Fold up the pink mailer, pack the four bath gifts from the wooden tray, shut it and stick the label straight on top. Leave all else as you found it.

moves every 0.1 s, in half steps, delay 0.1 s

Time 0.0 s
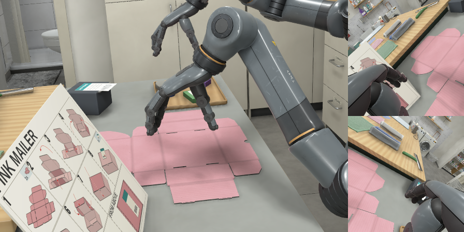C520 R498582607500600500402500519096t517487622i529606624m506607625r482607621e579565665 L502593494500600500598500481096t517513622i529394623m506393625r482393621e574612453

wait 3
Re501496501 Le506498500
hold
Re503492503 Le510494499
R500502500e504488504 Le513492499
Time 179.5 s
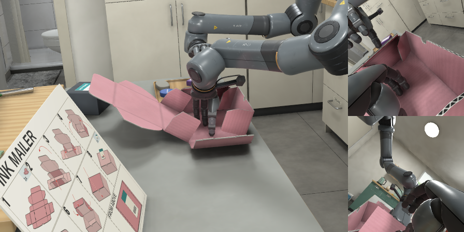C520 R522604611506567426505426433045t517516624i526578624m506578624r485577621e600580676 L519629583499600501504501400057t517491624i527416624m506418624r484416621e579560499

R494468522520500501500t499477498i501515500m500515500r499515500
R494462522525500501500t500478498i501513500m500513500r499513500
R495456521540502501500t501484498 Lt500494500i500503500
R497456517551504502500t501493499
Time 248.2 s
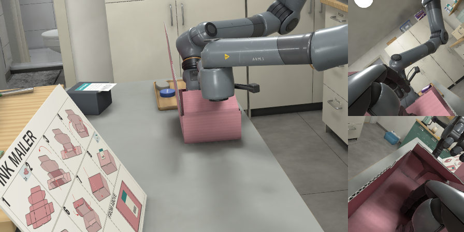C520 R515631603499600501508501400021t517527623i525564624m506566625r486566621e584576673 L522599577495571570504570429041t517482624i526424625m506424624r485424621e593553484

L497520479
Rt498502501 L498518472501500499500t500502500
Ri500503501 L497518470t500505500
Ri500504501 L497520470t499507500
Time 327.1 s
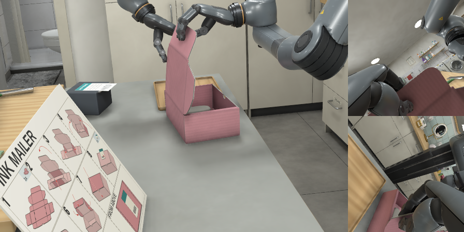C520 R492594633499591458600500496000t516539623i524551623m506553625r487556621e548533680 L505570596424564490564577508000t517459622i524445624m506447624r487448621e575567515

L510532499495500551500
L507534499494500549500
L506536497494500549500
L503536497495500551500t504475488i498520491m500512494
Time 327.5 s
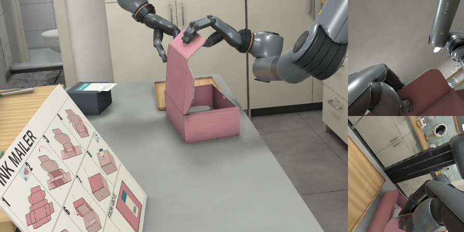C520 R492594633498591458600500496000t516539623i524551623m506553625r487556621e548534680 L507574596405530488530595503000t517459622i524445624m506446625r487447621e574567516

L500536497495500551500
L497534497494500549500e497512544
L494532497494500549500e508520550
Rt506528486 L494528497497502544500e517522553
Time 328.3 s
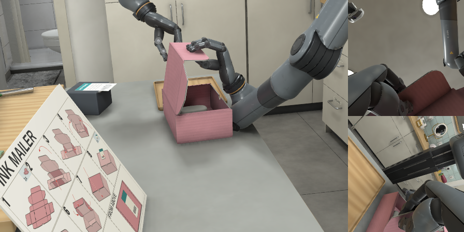C520 R492593634498591458600500496000t517539622i524552623m506553625r487556621e548533680 L508580596405470488470595496000t517460622i524447624m506447625r487446622e576572533

hold
hold
R497500500
hold
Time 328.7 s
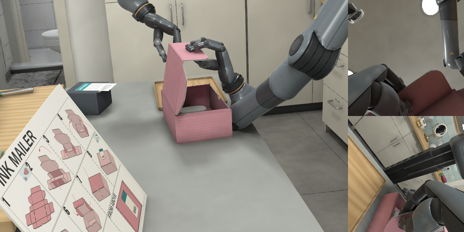C520 R492593634498591458600500496000t517539622i524552623m506553625r487555621e548533681 L508580596405470488470595496000t517460622i524447624m506447625r487447621e575572533

R496500498 L497500500503500494500
R493500498502500496500 L494490500505500476500e525510474
R493498498503500492500 L494480500508500462500e537512457
R494494497502500490500 L494476497510500458500
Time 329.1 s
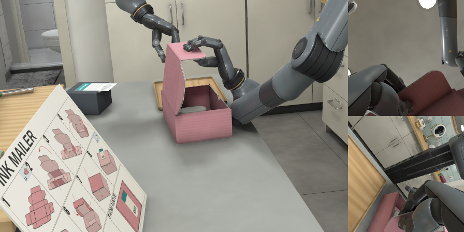C520 R490594634500591458600498497000t517539622i524552623m506553625r487555621e547533679 L506579597402482487482598498000t517460622i524447624m506447625r487446621e577573530

R493496496502500490500t506527487m500487493 L493476496509500456500
R492498497503502492500 L486478497509500459500
R490500498503502492500 L483480497509500459500
R490500498502502490500 L482480498507500461500
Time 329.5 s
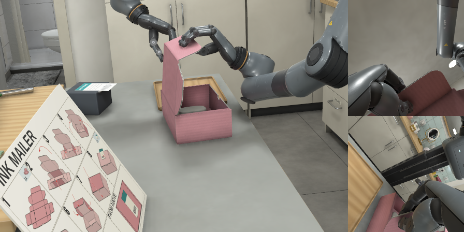C520 R489593633506591460600492496000t517539622i524552623m506553625r487555621e544532673 L503575596402514487514599504000t517460622i524447624m506447625r487447621e583574522

R496502498502500490500e485484457 L482478498508500462500
R499502496502500490500e478472450 L480480496508498462500
R493498498502502493500e481466444 L482484495508500468500
R493496501 L490490498505500482500
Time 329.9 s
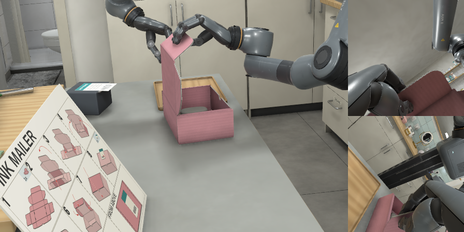C520 R488593633513591460599484497000t518539622i524552623m506553625r487554621e540528663 L500572595410543489542590509000t517460622i524447624m506447625r487447621e586575520

Lt506473487i499516492
hold
hold
hold
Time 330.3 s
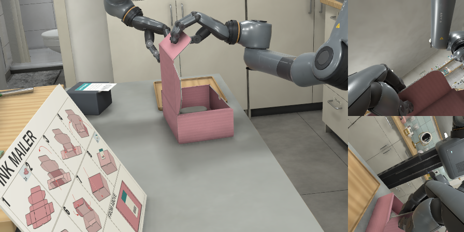C520 R487593633513591460599484496000t517539622i524552623m506553625r487555621e539526659 L499572595413547489546588510000t517460622i524447624m506447625r487447621e587576520

hold
L500498497
hold
hold
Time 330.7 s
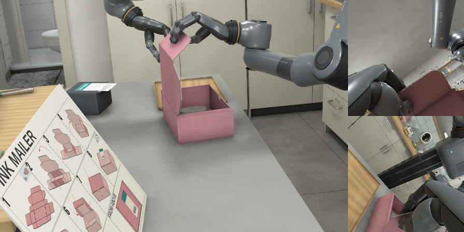C520 R487593633513591460599484496000t517539622i524552623m506553625r487555621e539526659 L499572595413547489546588510000t517460622i524447624m506447625r487447621e587576520

Lt505476489i499515493m500511494
Lt502489496i499507497m500505497r500503499
Lt500501500i500499500m500499500r500499500
hold
Lt500501500i500498500m500498500r500498500
Lt500501500i500498500m500498500r500498500
Lt500503500i500496500m500496500r500496500
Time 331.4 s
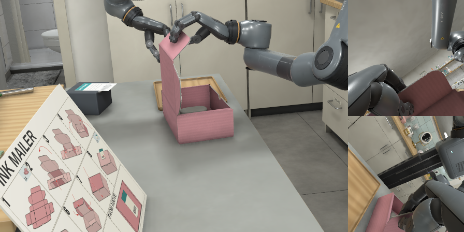C520 R487593633513591461599484496000t517539622i524552623m506553625r487554621e539526659 L499572595412547489546588510001t517463623i524445624m506445625r487445622e587576520

Lt500511500i501490500m500489500r499489499
Lt500514500i501487500m500488499
Lt500511501m500489500r499492499
Lr499493500
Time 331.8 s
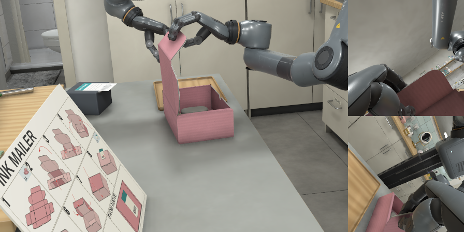C520 R487593633513591461599484496000t518539622i524552623m506553625r487554620e539526659 L499572595412547489546588511019t517471623i525436624m506436625r486436621e587576520

hold
Lm500499500
L503498500r500499500
L506498500
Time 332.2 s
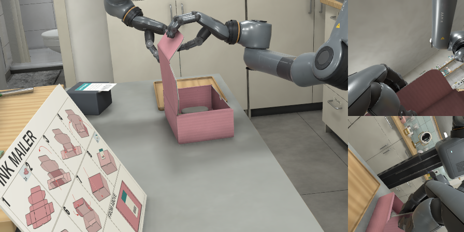C520 R487593633513591461599484496000t518539622i524552623m506552625r487553620e539526659 L499572595412547489546588511031t517477624i526430624m506430625r485429621e587576520

Rt504527487m500487492 L514492500
L527484502
L538476497499500493500
L546470487498500483500e522506488
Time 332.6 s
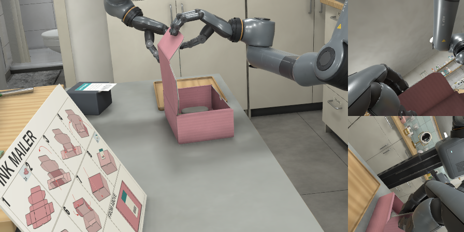C520 R487593633513591461599484496000t517539622i524552623m506552625r487554620e539526659 L502570595413547490546588510031t517477624i526430624m506430625r485429621e588576520

L539470474495498469500e522506488
L523474463494498456500e520506495
L511478457495500450500e514506503
L509480456495500450500e504506513
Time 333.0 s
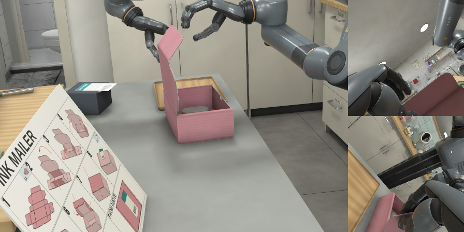C520 R488593633513591461599484496000t517539622i524552623m506552625r487553620e539526659 L510565590425566488565575508031t517477624i526430624m506429625r485429621e593577517

L509482456493502452500e492504518
L507482455490504452500e482500519
L507486452489512453500e481496509
L507492452487522457500
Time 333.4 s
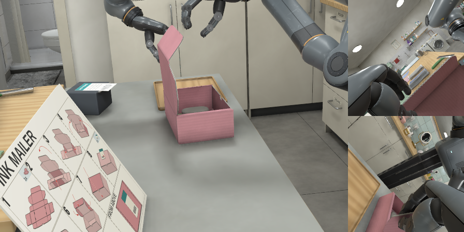C520 R488593633513591461599484496000t517539622i524552623m506552625r487553620e539526659 L513561580454588486588546503031t517477624i526430624m506429625r485429621e592578520

L506498454487530466500
L503502456487538474500
L501506458488544481500
L501510460489546485500
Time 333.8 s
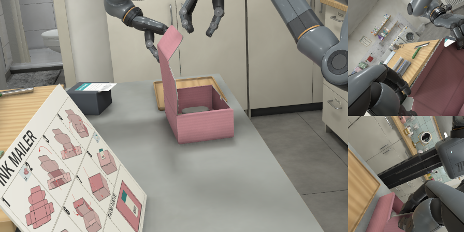C520 R487593633513591461599484496000t517539622i524552623m506552625r487553620e539526659 L515561570476596484595520478031t517477624i526430624m506429625r485429621e591576516

L501512466489546488500
L500512467490548493500
L500512470492550494500
L500514470493548496500
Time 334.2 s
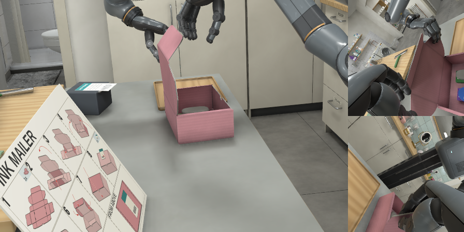C520 R487593633513591461599484496000t517539622i524552623m506552625r487553620e539526659 L515563562478596484582509444031t517477624i526430624m506429625r485429621e595573507

L498514472493548496500
L498516474494550497500
L498516477497550497500
L498516477497548497500
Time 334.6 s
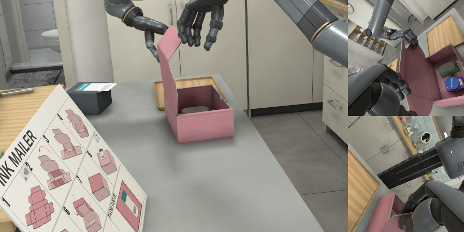C520 R487593633513591461599484496000t517539622i524552623m506552625r487553620e539526659 L515566556475596488555504417031t517477624i526430624m506429625r485429621e599570499

L499514479496550498500e495488486
L499514482497550500500
L498516483499550501500
L498516483499550501500
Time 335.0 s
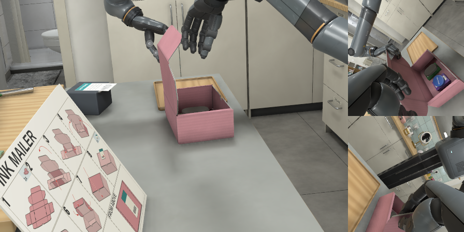C520 R487593633513591461599484496000t517539622i524552623m506552625r487553620e539526659 L515570552473596495520501402031t517477624i526430624m506429625r485429621e598567495

L496516484499550501500
L495516486500550503500
L493516487501550501500
L492514488501550501500
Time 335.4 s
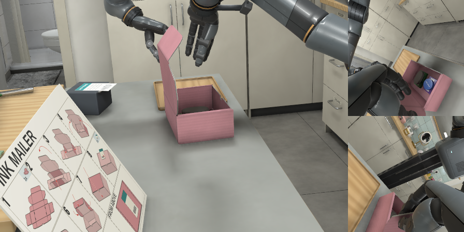C520 R487593633513591461599484496000t517539622i524552623m506552625r487553620e539526659 L514573549471595506482501402031t517477624i526430624m506429625r485429621e594563493

L489514488500550503500e463488507
L486512488501550504500e460482504
L482510492504550504500e458462490
L479510492504548504500e454448483
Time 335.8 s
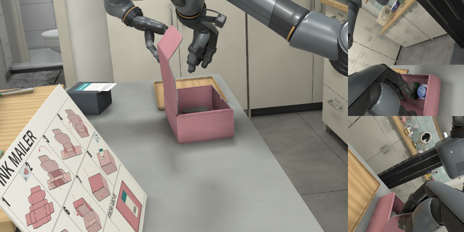C520 R487593633513591461599484496000t517539622i524552623m506552625r487553620e539526659 L511576547473595518446501416031t517477624i526430624m506429625r485429621e586559493

L473508492504548504500e448444488
L469506496505548506500e443444498
L468504497507548507500e442446508
L468502497508548506500e444450516
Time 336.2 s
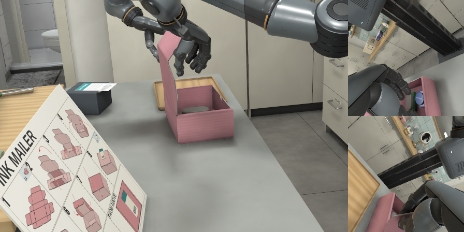C520 R487593633513591461599484496000t517539622i524552623m506552625r487553620e539526659 L506578546479593531419501442031t517477624i526430624m506429625r485429621e575548491

L476500498506532503500e460464516
L490500498501512501500e484486507
Le497498500
hold
